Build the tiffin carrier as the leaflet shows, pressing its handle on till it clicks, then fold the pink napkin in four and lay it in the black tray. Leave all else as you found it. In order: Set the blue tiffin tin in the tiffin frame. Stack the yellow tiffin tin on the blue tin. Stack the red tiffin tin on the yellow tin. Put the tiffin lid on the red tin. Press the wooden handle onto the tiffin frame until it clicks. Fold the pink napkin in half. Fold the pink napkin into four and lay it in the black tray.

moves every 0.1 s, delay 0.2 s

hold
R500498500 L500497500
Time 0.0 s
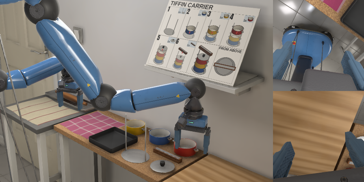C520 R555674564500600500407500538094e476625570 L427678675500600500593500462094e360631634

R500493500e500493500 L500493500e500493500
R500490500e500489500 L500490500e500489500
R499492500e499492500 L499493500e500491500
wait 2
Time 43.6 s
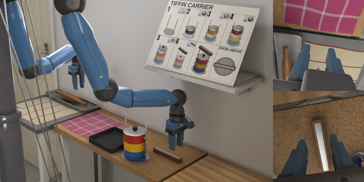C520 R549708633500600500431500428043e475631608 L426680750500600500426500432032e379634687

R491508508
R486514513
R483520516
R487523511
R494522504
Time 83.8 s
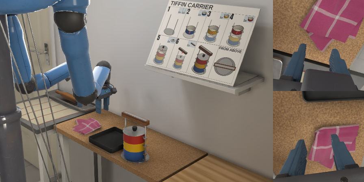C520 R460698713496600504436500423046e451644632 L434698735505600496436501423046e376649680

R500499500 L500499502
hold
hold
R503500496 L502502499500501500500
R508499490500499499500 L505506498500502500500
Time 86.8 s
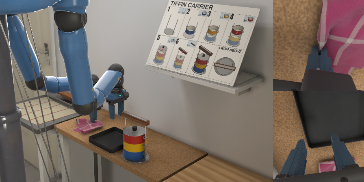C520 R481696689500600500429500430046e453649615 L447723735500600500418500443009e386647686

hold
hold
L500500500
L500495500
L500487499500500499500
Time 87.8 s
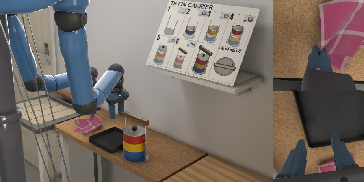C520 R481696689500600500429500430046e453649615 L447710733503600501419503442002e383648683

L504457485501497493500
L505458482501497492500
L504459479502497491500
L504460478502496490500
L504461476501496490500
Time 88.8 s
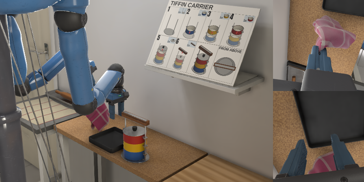C520 R481696689500600500429500430046e453649615 L451664711533594509432531433002e372650673

L501486488500499496500
L501494494
hold
hold
hold
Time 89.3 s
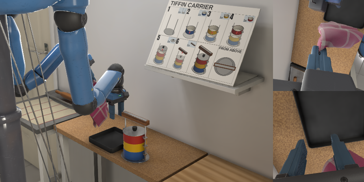C520 R481696689500600500429500430046e453649615 L452655704541591511437537432002e370650672

hold
hold
hold
hold
hold
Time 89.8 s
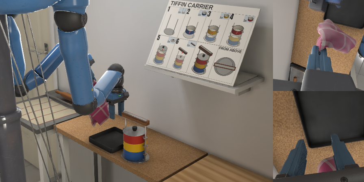C520 R481696689500600500429500430046e453649615 L452655704541591511437537432002e370650672

hold
hold
R499499501 L496503505
R498499502 L493508510498500500500
R496500503 L488515517496500502500
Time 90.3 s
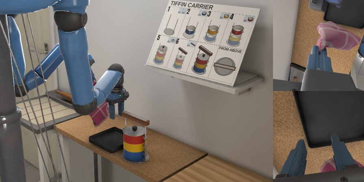C520 R481696689500600500429500430046e453649615 L452655704541591511437537432002e370650672

R494500505 L484521524496500503500
R493500506 L482525527495501504500
R492500507 L482527527495501505500
R490501508 L483528526495501506500
R490501508 L483528525496501507500
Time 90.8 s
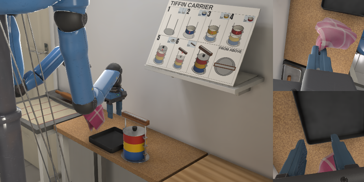C520 R478696692500600500429500430046e453648616 L444666716536593503434528430002e368651671

R489500509 L482528525496500507500
R488500510 L482528525496500506500
R487501510 L482528525497500506500
R487501511 L482529525498500507500
R485500512 L481529524499501507500
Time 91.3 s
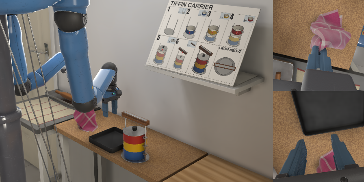C520 R472696696500600500429500430046e452648620 L435681729526596494431514429002e370650675

R484500513 L481528524499501506500
R484501514 L481528524499500506500
R485501513 L482526522500500505500
R488500510 L486519516500500504500
R491500506 L491511511500500503500
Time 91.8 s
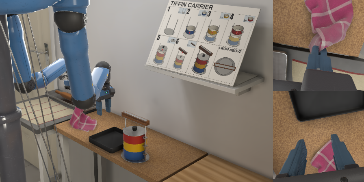C520 R464697703500600500429500430046e451646625 L424697743514599490429503430002e374650681

L495505505
R499500500
L500500499
hold
R500500501500499500490
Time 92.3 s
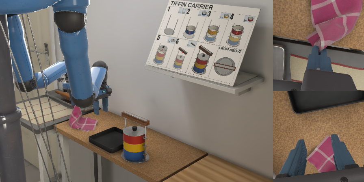C520 R460697706500600500429500430046e450646627 L420704748510599490429500430002e375649684

R499501505500497500500
R496503510501495499500
R493507518503490499500
R490511526505485499500
R487514533506482498500
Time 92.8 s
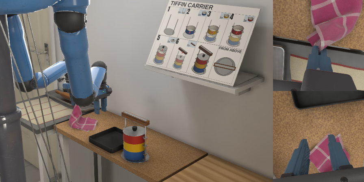C520 R459698710501600501434501425036e450645629 L420704748510599490429500430002e375649684

R486517536506480498500
R486520537506479498500
R486522536506479497500
R487525533506481496500
R489527529505484497500
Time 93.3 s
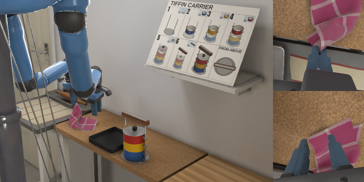C520 R451708729502599512465511407036e448640641 L420704748510599490429500430002e375649684

R492524520504489498500
R496518511503494499500
R498513505
R499508502501499500500
R500504500
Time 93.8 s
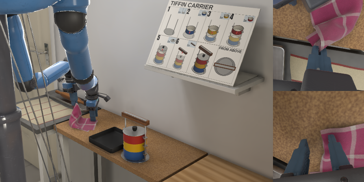C520 R447721740502598519487519403036e446630656 L420704748510599490429500430002e374649684

hold
hold
hold
R500502496498500500500
R499503492496500500500
R499503489494500501500
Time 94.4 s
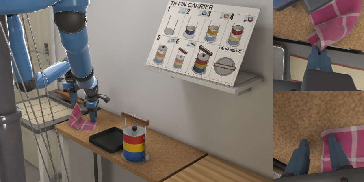C520 R447722741502598519488519403036e446628658 L420704748510599490429500430002e374649684

R499503486493500501500
R499503485493501501500
R498503486493501501500
R499503488494500501500
R499503490496500500500
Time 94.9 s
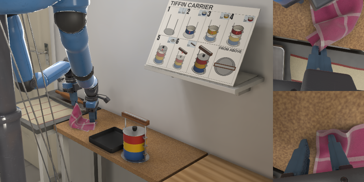C520 R446722735501600509488509401036e446627659 L420704748510599490429500430002e375649684

R500502494498500500500
R500502496
hold
hold
hold
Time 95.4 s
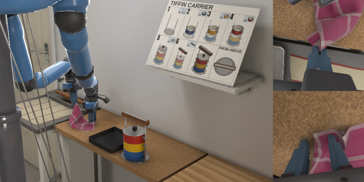C520 R446723732501600503488503401036e446626660 L420704748510599490429500430002e375649684

R500502495499500500500
R499502492498500500500
R499502490498500500500
R499502491498500501500
R499502494
hold
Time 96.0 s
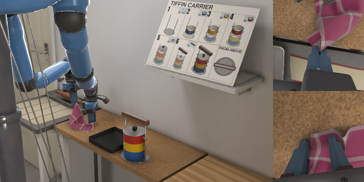C520 R445723729501600501488501401036e446628658 L420704748510599490429500430002e375649684

hold
R500502498499500500490
R500502498499500500490
R500502498500500500490
R500502499501500500490
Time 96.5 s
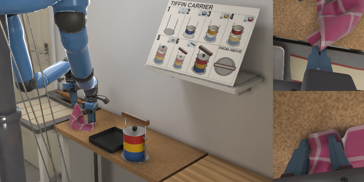C520 R445723729500600500488500401036e446628658 L420704748510599490429500430002e375649684

R500502499500500500490
R500502499500500500490
R501502500500500500492
R501502500500500500492
R500502500500500500495
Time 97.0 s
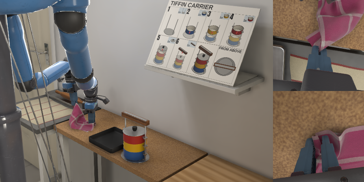C520 R445723728500600500488500401011e446628657 L420704748510599490429500430002e375649684

R500502499500500500495
R500502499
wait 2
R500496499 L500498500
R501489498500501500500 L501495500501500501500
R502479497500503500500 L502490499502500502500
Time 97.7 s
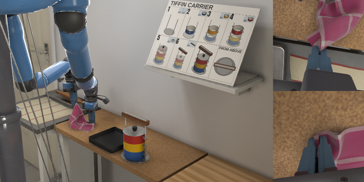C520 R445723729500600500488500401008e446628657 L420704748510599490429500430002e375649684

R504469494500505500500 L502486498502500502500
R507465491500508500500 L502485498502500502500
R511465487500511500500 L503485498502500502500
R514467484500514500500 L504485499502500502500
R515471482500516500500 L504486499502500502500
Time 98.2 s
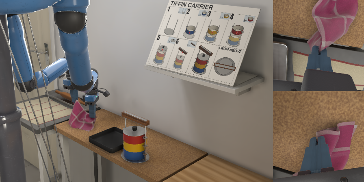C520 R447710726500600500480500402002e446636648 L421698747507600493429500430002e375649684

R516475481500517499500 L505488498502500501500
R518477480500518499500 L505490498502500501500
R518480480500518500500 L505491498503500501500
R518483479500517500500 L505491498503500501500
R517486481500515499500 L505493498502500501500
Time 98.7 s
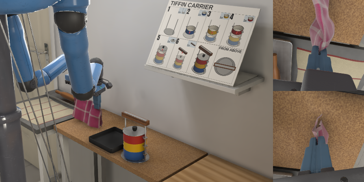C520 R455694717501600502452502412002e449642636 L423691746504600498429501430002e376649684

R515490483500513499500 L505495498502500501500
R510494488500509499500 L503497499
R507497493500506500500 L501499500
R504499496500503500500 L500499501
hold
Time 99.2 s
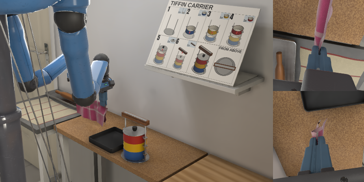C520 R464688708502600502431503428002e451645629 L426687745503600502429503430002e377649683

R501500498
L499500501
hold
hold
hold
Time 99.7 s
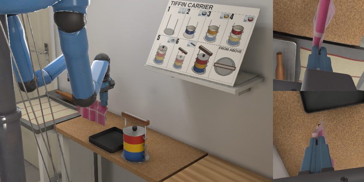C520 R464687707502600503429504430002e451645628 L426687745503600502429503430002e377649683

hold
hold
hold
hold
hold
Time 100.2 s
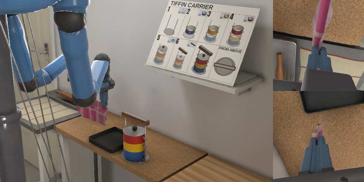C520 R464687707502600503429504430002e451645628 L426687745503600502429503430002e377649683

hold
hold
hold
hold
hold
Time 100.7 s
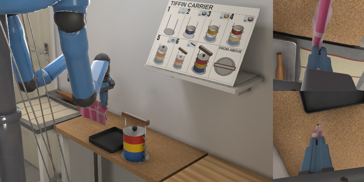C520 R464687707502600503429504430002e451645628 L426687745503600502429503430002e377649683

hold
hold
hold
R499507497500500498500 L497506500502499500500
R497514495502500497500 L494513497503499498500
R492521490504500495500 L490521492505500496500
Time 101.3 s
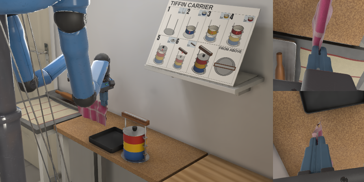C520 R464687707502600503429504430002e451645628 L426687745503600502429503430002e377649683

R487527485506500493500 L485526488506500495500
R484528483507500492500 L482528485507500494500
R483527482507500492500 L481527484507500493500
R483528481507500493500 L481527483507500493500
R483527481507500493500 L481526483507500494500
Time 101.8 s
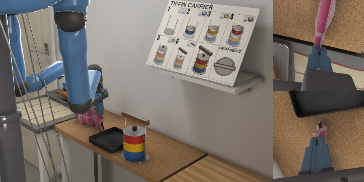C520 R459699702512599512430517431002e447649615 L421699740511599510430515430002e367651671

R483526481506499492500 L480525483507499494500
R482526480506499492500 L480525483507499494500
R482525480506500493500 L480524482506500495500
R483522481506500495500 L481521483505500496500
R486516485504500496500 L484516487504500497500
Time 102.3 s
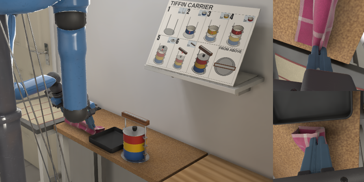C520 R449713692525594525434535434002e446651599 L411714730523595522433532433002e354648651

R491511489502500497518 L489510492503500498518
R496506494 L494505497502499499500
hold
L499500500
hold
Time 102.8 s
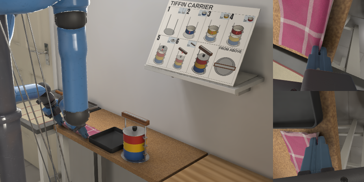C520 R442721685531590531436544437006e448650593 L404721724528592527435539435002e350644641

hold
hold
hold
hold
hold
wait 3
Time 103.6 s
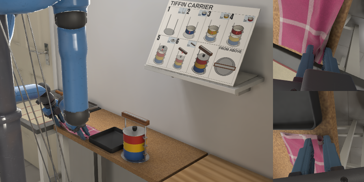C520 R442721685531590531436544437020e448650593 L404721724528592528435539435020e350644641

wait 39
R498494499498499501536 L498494498498500501536
R497487499496498502500 L496487495496498502500
R500479504493492504500 L495479490493492503500
R503474511488486505500 L495474485490486504500
R508473521486480505500 L497474484487479505500
R512475529485475505500 L499477484486475505500
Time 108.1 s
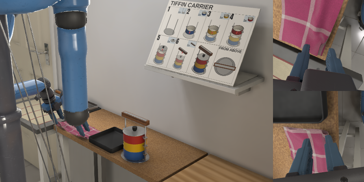C520 R442716685527593527439538430026e447650593 L403715721524594524438533429033e349644640

R513480532486473505500 L503480485487473505500
R512484532488471505500 L506483486489471504500
R509486531489470505500 L509487486491470504500
R505488529491470504500 L512489486493470503500
R502491528494470504500 L515491487495470502500
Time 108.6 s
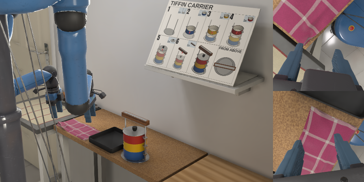C520 R448703702507599507483509402056e446649615 L403702712507599507483508402056e346645646

R499493528495470505500 L517494488496470502500
R497495527496470505500 L519496488496469502500
R495496526497469505500 L520497489497469501500
R494497524498471505500 L520498490498471500500
R494498521499475504500 L519498491499475500500
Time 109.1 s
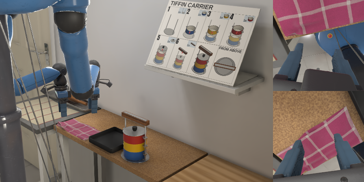C520 R448699716497600498535499406056e447641638 L411699705501600502535501406056e348647656

R495499514500482503500 L514499494500482500500
R496499508500489502500 L508499496500489500500
R498499503500495501500 L503499497499494499500
L501500499
L500500500500500500500
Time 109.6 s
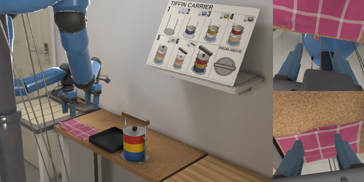C520 R445698726493599492570500428056e448634651 L420698701499600501569501428056e351649662

hold
R500501500500500500494 L500500500500501500494
R498505498 L500505501
R494511496499500501500 L499511501
R490522494497500503500 L499522502
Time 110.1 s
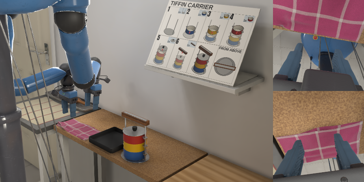C520 R445698726492599493570500429056e448633651 L420698701500600500570500429056e351649662

R487531492496500504500 L499532504
R487537492496500504500 L499537504
R490537494497500503500 L499537503
R494529497 L499530502
R497520498 L500520501
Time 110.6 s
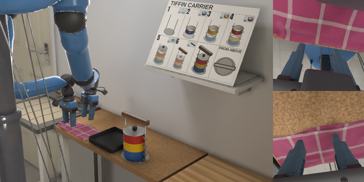C520 R439714722487598486571499429050e447631654 L420714703500600500570500429050e352649661

R499513499 L500513500
R500509499 L500508499
hold
hold
L500502500
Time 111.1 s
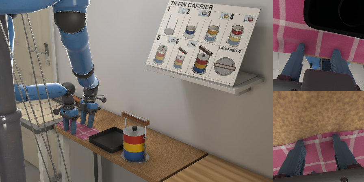C520 R438723722486598486571500429050e446625661 L420723703500600500570500429050e353649662

hold
L499502500
L497502498
L496502496
L496502497
hold
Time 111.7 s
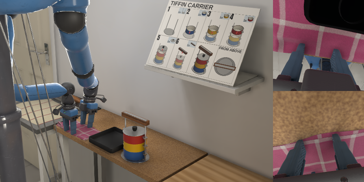C520 R438723722486598486571500429050e446625661 L419723703500600500570500429050e353649662

hold
R499503498
R498503497
R496503496
R496503495499500501500
